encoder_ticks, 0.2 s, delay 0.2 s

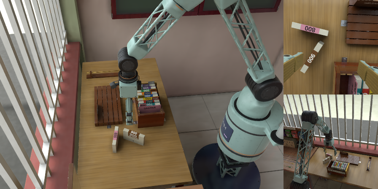R joints 2 31 112 -1 38 4, 715 -24 167, -2 -1 -100, -9 -100 1, 137. Torso joints 91. Base. Camera 798 876 1156, -12 -71 -69, -99 14 2
2067,2398,3325,2037,2479,2099,137,91,0,0,2048

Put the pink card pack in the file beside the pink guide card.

2019,2470,3252,2049,2473,2188,137,91,0,0,2048
